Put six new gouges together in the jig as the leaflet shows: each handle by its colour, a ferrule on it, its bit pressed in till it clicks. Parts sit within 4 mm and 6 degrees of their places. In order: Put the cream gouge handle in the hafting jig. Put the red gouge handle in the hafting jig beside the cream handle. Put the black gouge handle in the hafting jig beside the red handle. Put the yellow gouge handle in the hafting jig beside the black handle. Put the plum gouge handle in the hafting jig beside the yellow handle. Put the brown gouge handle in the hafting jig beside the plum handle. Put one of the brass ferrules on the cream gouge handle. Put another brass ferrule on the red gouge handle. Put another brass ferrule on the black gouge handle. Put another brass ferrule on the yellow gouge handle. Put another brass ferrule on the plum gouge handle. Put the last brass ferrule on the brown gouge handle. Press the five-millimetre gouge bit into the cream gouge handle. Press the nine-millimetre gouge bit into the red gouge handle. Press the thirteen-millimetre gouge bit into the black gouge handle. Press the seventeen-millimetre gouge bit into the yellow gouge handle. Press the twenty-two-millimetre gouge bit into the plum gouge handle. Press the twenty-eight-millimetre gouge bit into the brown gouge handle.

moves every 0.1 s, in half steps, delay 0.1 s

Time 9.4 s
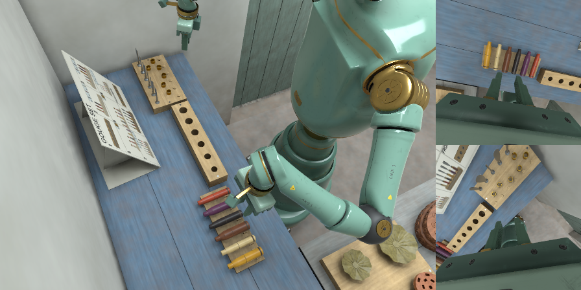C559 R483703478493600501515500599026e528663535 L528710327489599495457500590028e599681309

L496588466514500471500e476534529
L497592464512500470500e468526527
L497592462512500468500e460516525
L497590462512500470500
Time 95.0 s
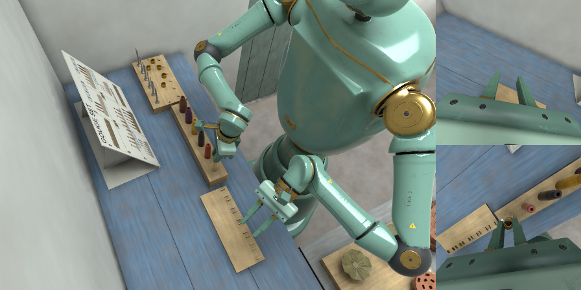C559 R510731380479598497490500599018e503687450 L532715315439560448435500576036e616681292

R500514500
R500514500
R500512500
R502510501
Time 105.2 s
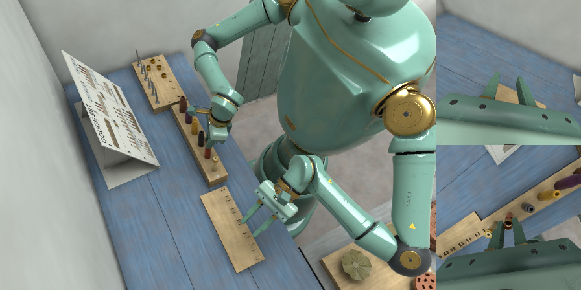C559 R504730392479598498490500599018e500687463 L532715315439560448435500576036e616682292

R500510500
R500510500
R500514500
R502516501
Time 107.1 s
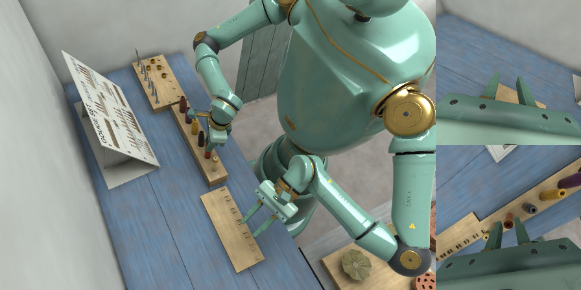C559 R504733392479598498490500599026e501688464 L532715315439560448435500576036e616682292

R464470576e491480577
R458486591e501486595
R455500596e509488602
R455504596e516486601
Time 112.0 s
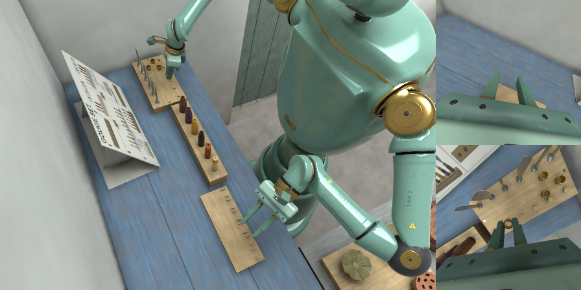C559 R467738472479598498490500599018e519662529 L532715315439560448435500576036e616681292

R545458413
R542462413
R544466410
R545476408
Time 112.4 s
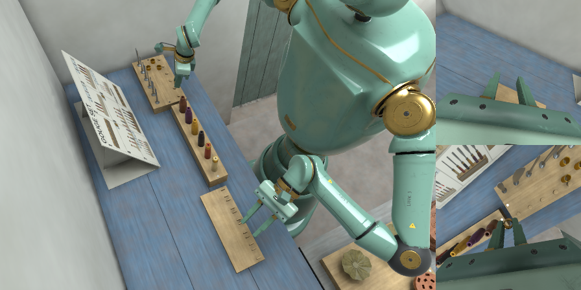C559 R476729454479598498490500599018e514668522 L532715315439560448435500576036e616681292

R546486406
R547494405
R547498405
R549500406
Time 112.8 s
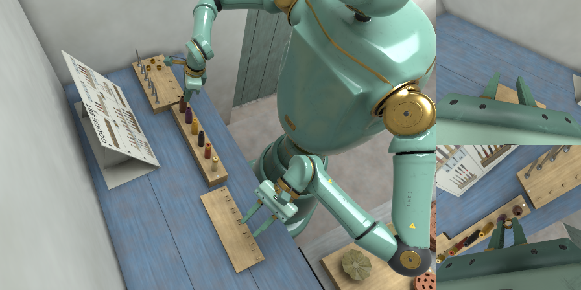C559 R486725434479598498490500599018e506677507 L532715315439560448435500576036e616681292

R548500407
R545502413
R539506423
R529506441e495516435
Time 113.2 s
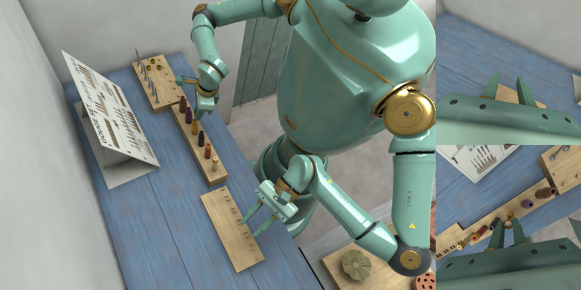C559 R496725415479598498490500599018e499682487 L532715315439560448435500576036e616681292

R519504462e500512459
R512502479e501508478
hold
hold
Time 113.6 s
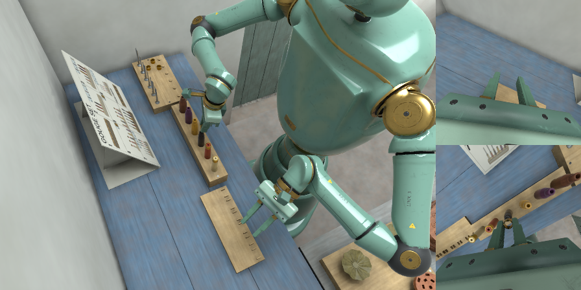C559 R500727405479598498490500599018e499684476 L532715315439560448435500576036e616681292

hold
hold
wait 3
R497506501
R493512501
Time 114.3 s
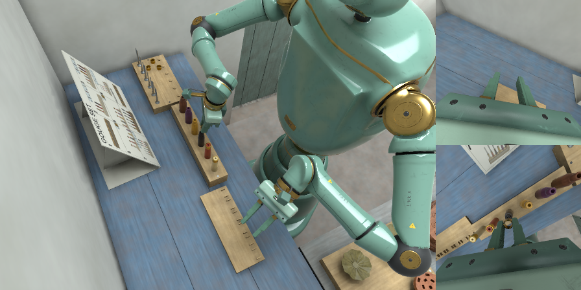C559 R500727405479598498490500599018e499685476 L532715315439560448435500576036e616681292

R491512500
R494510499
R498510499
R500512500
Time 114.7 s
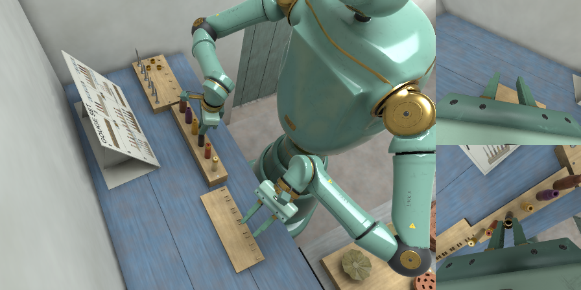C559 R499729405479598498490500599018e500686477 L532715315439560448435500576036e616681292

R500512500
R500512500
R500514500
R500514500
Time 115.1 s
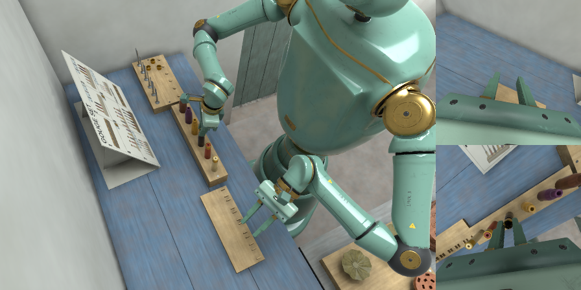C559 R499732405479598498490500599018e501688477 L532715315439560448435500576036e616681292

R502512501
R502510501
hold
R500502500
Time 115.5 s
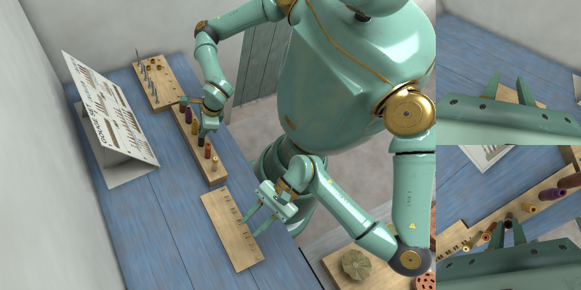C559 R499734405479598498490500599018e502689477 L532714315439560448435500576036e616681292

hold
hold
R500502500500500500514
R500502500500500500508
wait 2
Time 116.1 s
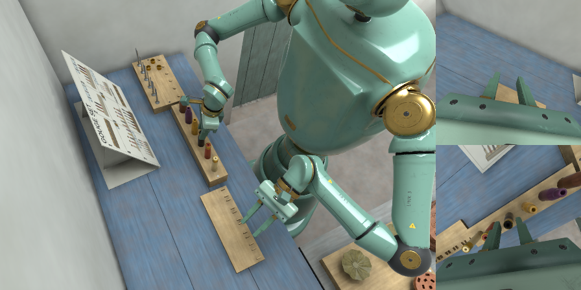C559 R499734405479598498490500599032e502689477 L532715315439560448435500576036e616681292

R502492501
R501478503
R491468520
R477468549
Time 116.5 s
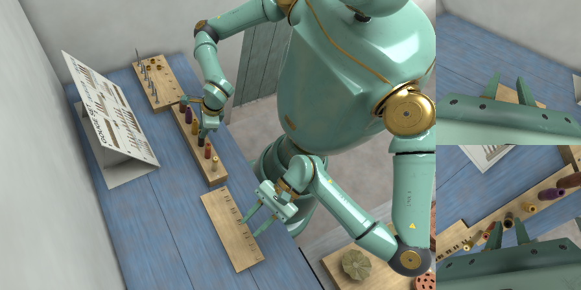C559 R499732405479598498490500599026e501688477 L532715315439560448435500576036e616681292

R462476575
R457486588e515478591
R457496593e526480593
R456502595e529476592
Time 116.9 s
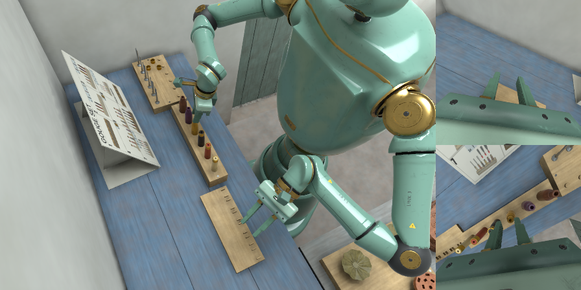C559 R492727419479598497490500599026e501683492 L532714315439560448435500576036e616681292

R456502594e530470588
R455502592
R454504594
R456508594
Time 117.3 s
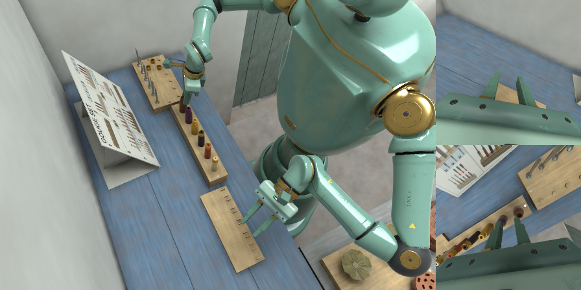C559 R482728439479598498490500599026e508676511 L532715315439560448435500576036e616681291

R456512594
R455520592
R456528590
R459532589
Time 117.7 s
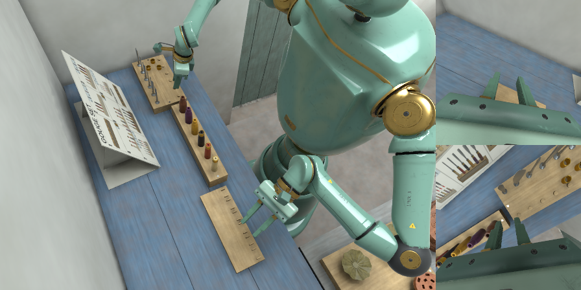C559 R473730459480598498490500599026e515667524 L532715315439560448435500576036e616681291

R459534589
R460534588
R459534589
R458534587
